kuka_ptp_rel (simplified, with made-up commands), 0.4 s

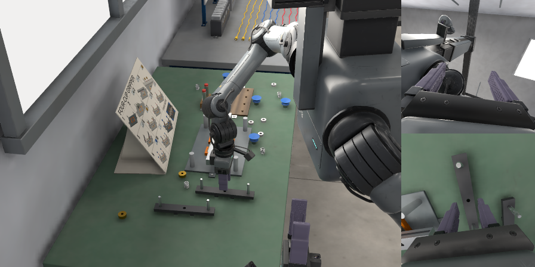R joints 12 74 -55 116 -56 -32 131, 251 -372 59, 0 1 -100, 27 96 0, 42. L joints -42 8 16 133 7 95 24, 176 293 515, -10 -30 95, 20 93 32, 94. Torso joints 605. Base. Camera 378 992 1191, -3 -83 -56, -100 7 -4

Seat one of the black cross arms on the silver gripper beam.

R: PTP_REL {A1 -1.46, A2 -3.73, A3 -1.34, A4 -5.83, A5 4.40, A6 -1.01, A7 -5.02}
